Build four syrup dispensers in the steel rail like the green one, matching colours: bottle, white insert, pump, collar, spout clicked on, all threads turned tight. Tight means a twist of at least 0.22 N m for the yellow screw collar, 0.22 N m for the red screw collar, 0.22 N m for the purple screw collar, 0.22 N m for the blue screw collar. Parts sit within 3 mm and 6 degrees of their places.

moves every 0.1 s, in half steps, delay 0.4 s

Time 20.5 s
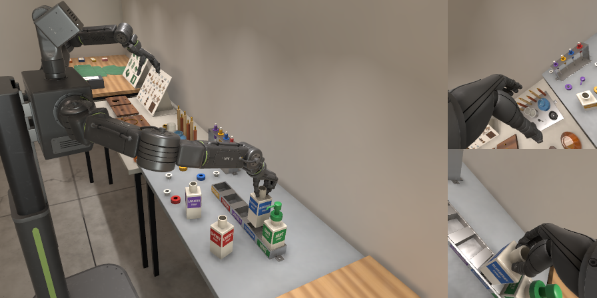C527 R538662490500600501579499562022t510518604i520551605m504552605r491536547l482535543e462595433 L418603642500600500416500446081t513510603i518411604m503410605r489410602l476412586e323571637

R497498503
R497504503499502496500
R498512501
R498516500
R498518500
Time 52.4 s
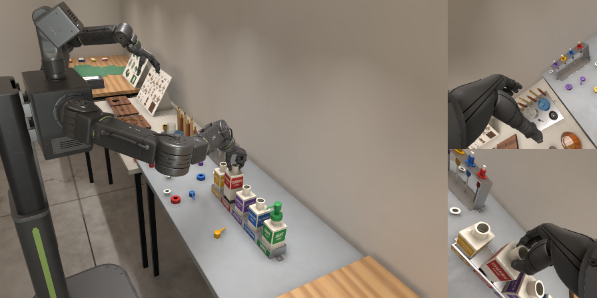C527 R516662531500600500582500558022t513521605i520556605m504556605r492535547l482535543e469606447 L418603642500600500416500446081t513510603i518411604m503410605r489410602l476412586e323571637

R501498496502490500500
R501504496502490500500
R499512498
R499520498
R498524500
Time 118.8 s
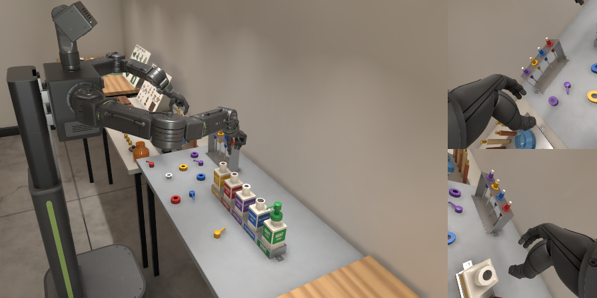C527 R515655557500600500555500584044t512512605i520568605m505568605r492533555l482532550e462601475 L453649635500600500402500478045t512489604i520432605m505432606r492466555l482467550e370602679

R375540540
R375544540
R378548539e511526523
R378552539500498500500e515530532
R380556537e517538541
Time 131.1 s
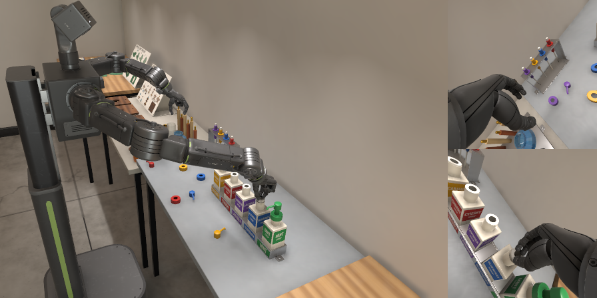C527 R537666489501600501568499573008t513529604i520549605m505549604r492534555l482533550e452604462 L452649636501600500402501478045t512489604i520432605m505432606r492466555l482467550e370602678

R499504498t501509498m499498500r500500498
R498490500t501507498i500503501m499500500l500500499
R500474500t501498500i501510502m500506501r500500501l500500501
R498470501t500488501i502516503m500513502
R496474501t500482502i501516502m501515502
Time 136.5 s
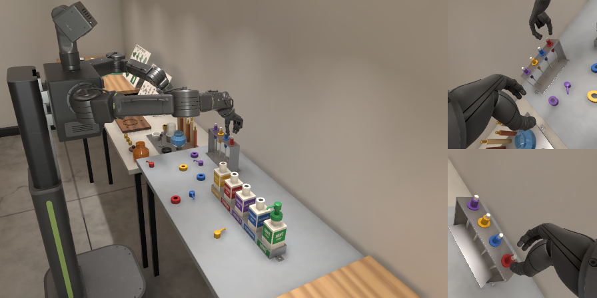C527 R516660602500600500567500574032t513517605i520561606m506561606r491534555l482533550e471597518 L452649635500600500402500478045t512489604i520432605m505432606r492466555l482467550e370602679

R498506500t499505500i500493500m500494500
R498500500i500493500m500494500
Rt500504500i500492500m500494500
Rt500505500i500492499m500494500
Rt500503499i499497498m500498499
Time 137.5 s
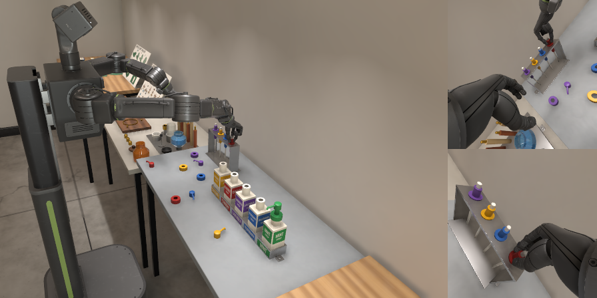C527 R516667602500600500568500573010t512525605i520546606m506549606r491534555l482533550e471600519 L452649635500600500402500478045t512489604i520432605m505432606r492466555l482467550e370602679

R499440498r500500498e500468498
R496406499e499452494
R496384499r500500498l500500498e496444489
R496372499e496442493
R497374497
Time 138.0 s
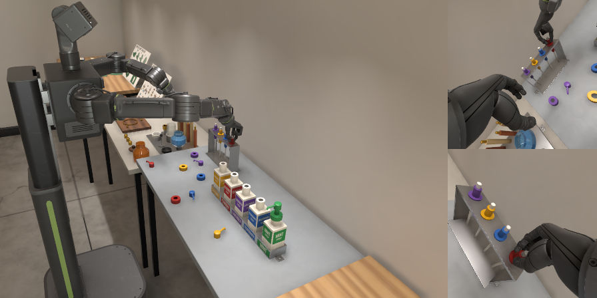C527 R516665602500600500568500573009t512526604i521546605m505549606r491534552l483533547e471598518 L453649635500600500402500478045t512489604i520432605m505432606r492466555l482467550e370602679

R499388496r500501498l500501499
R499408487
R499432461
R499452428
R498470397r500501499l500501499e491488407
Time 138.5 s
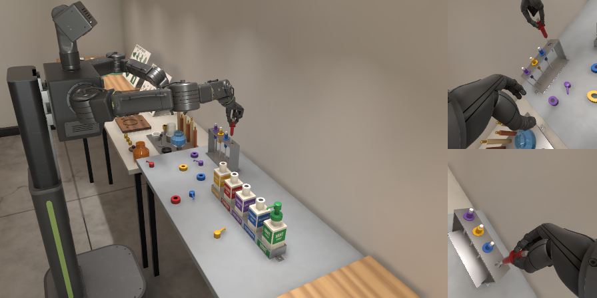C527 R516640602500600500568500573009t512526604i521546605m505549606r492533550l482533545e470586516 L452649635500600500402500478045t512489604i520432605m505432606r492466555l482467550e370602679

R498480378t501510497m500494497e486494394
R498488370t501512497i498495498e481502391
R499492368t501513496i498494498m500493497r500501499l500501499e475508391
R499498368
R499500368
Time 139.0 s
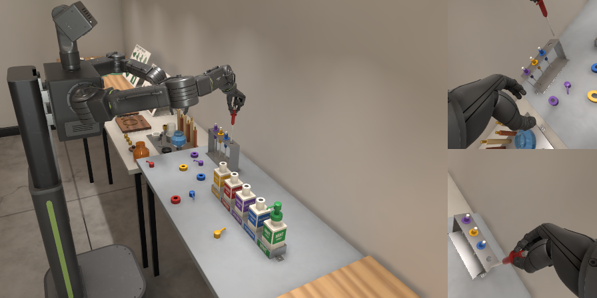C527 R516628590501600500568499573009t512526604i521546605m505549605r492535548l482534544e468582501 L452650636500600500402500478045t512489604i520432605m505432606r492466555l482467550e370602679

R499502368m499493497
R499504368
R499506368
R500510372
R499512391
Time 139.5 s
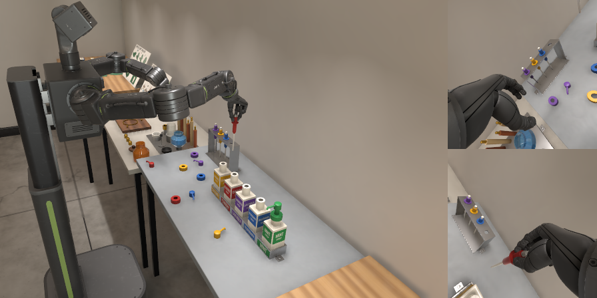C527 R517627562501600500568499573008t512527604i520546606m506549605r492536547l481535543e461585477 L452649635500600500402500478045t512489604i520432605m505432606r492466555l482467550e370602679

R498516413
R498512448t501511497
Rt501508498i499496499m500494498
hold
hold
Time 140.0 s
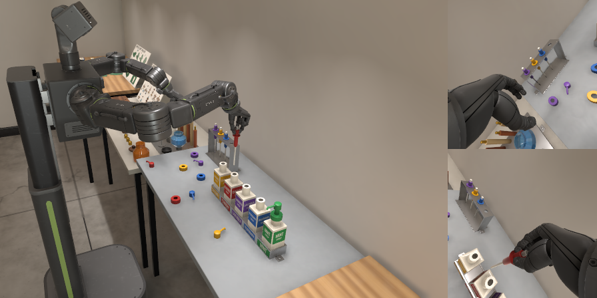C527 R517629535500600501568499573008t512527604i520546606m505549605r492536547l481535543e451591461 L452649635500600500402500478045t512489604i520432605m505432606r492466555l482467550e370602679

Rt501509497m500495497
hold
hold
R496496501
R495496503
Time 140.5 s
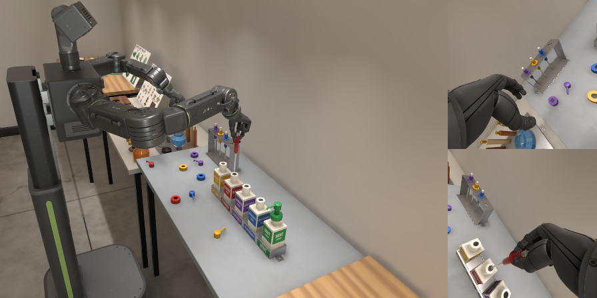C527 R517630531500600500568500573009t512526604i520546606m505549606r492536547l481535543e450592460 L453649635500600500402500478045t512489604i520432605m505432606r492466555l482467550e370602679

hold
hold
hold
R498498500502500500500
R499500498506500499500
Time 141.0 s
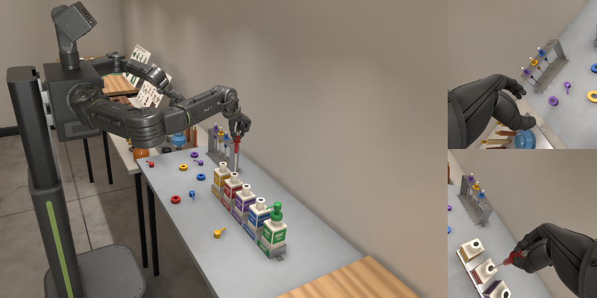C527 R517630531500600500568500573009t512526604i520546606m506549605r492536547l481535543e450592460 L453649635500600500402500478045t512489604i520432605m505432606r492466555l482467550e370602679

R499514498e497496497
R497532497e499502498
R498556500
R498576500
R498590500
R496594499
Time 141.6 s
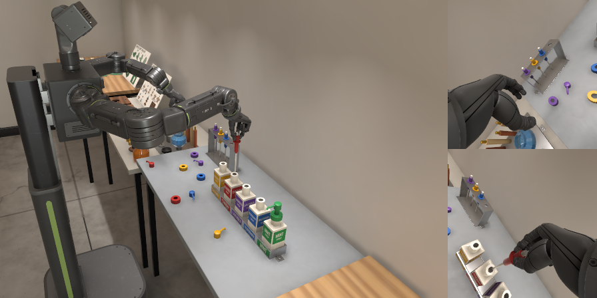C527 R517631531500600503568498573009t512526604i520546606m506549605r492536547l481535543e449592459 L453649635500600500402500478045t512489604i520432605m505432606r492466555l482467550e370602679

R496580499
R496562501
R496544501
R496540501
R498542500
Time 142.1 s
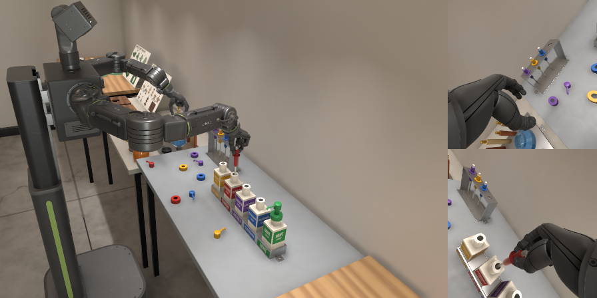C527 R517648531500600503568498573009t512526604i520546606m506549605r492536547l481535543e450596459 L453649635500600500402500478045t512489604i520432605m505432606r492466555l482467550e370602679

R498548500
R498544500
R498532501t500507499i499497499m500496499
R498518501t500502500i500499500m500499500
Rt500499500i500501500m500501500
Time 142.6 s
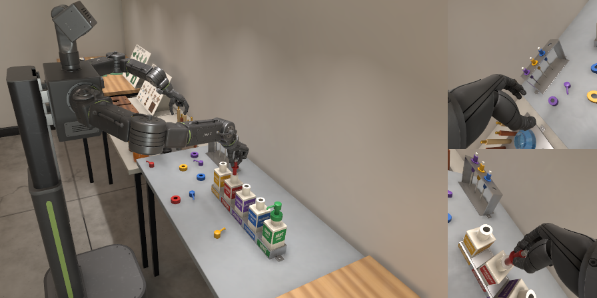C527 R517659531500600503568498573009t512526604i520546606m506549605r492536547l481535543e451598460 L452649635500600500402500478045t512489604i520432605m505432606r492466555l482467550e370602679

Ri500502500
Rt500499500i500503500m500503500
Rt500498500i500503500m500503500
Rt500495500i500507500m500506500r500499501l500499501
Rt501490500i500513500m500509500r500498503l500500502
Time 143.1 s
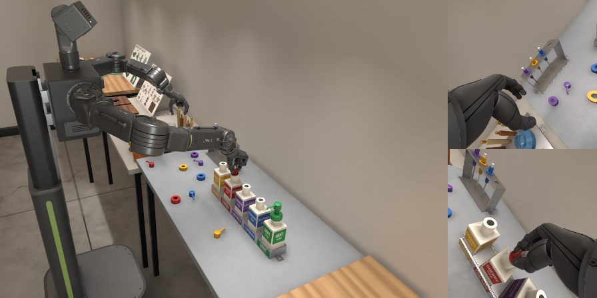C527 R517665531500600503568498573011t512524605i520546606m506550605r492536547l481535543e451600461 L452649635500600500402500478045t512489604i520432605m505432606r492466555l482467550e370602679

Rt501490499i500511499r500499505l500499503
Rt500495500r500499504l501498505
Rt500501500
R498494500i500502500m500501500r500500502l500500502
R496472499r500500502l500500501e500488500 Le502500500
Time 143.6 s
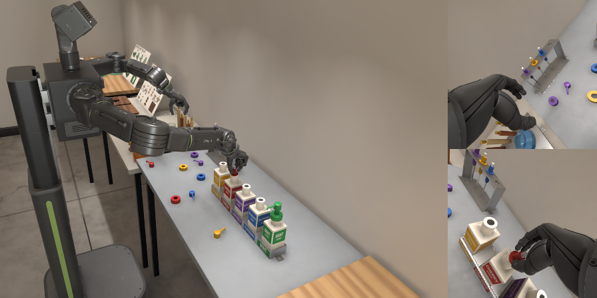C527 R517665531500600503568498573027t513518605i520556606m506558605r492534549l481535544e452600461 L453649635500600500402500478045t512489604i520432605m505432606r492466555l482467550e370602679

R497450505l500500502
R494438527500502500500r500500502
R491444555500504502500r500500502
R488458592498508501500
R489470617498510500500
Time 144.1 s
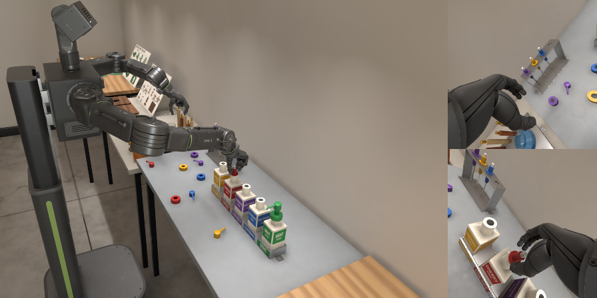C527 R517663531500600503568498573032t513517605i520561605m506561605r492534553l482533548e451598460 L453649635500600500402500478045t512489604i520432605m505432606r492466555l482467550e370602679

R487482633498512500500e558480586
R486488636500512500500e557476598
R486492638500512500500
R486494636500512498500
R486496636500512498500
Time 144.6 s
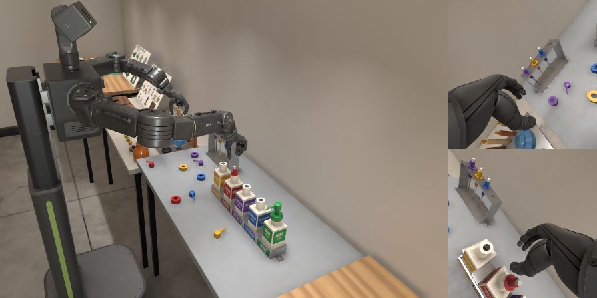C527 R516653546500600502571499570032t513517605i520562605m506561605r492534555l482533550e458594470 L453649635500600500402500478045t512489604i520432605m505432606r492466555l482467550e370602678

R484500636500512500500
R484504636500512500500e527502630
R486506636500512500500e517500636
R486508636499512498500
R485510630499512498500
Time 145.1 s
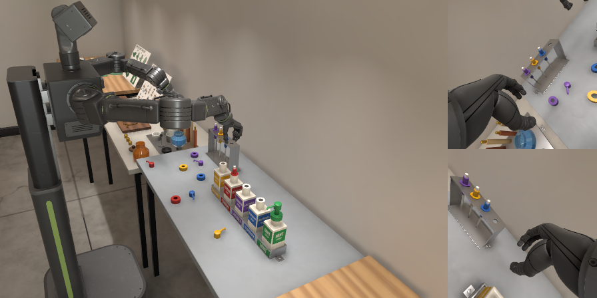C527 R513652576500600501577500563032t513517605i520562605m506561605r492534555l482533550e469592494 L453649635500600500402500478045t512489604i520432605m505432606r492466555l482467550e370601679

R487514614500510498500
R489518588500508500500
R494514552
R497508522
hold
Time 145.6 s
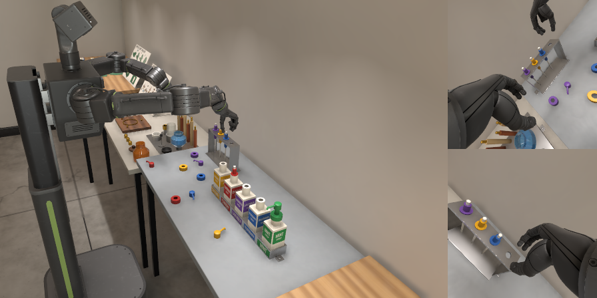C527 R511654605500600500583500556032t513517605i520562605m506561605r492534555l482533550e470593523 L452649636500600500402500478045t512489604i520432605m505432606r492466555l482467550e370601679

hold
hold
hold
hold
R499500496
